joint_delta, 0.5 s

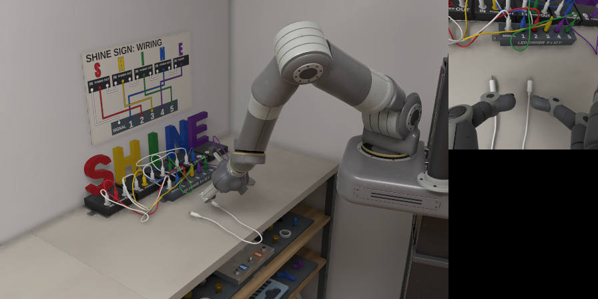R joints -62 56 -47 134 9 -14 149, 542 -12 74, 50 -41 -76, -48 -86 15, 22, tips 0 -24 158, 30 122 160, 0 21 160, -30 124 157. Torso joints 876. Base. Camera 57 1248 804, 31 -86 -40, -94 -34 -1

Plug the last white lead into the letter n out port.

R356685463502729488517500t500500500i500504497m500500500r500500500 B500500500
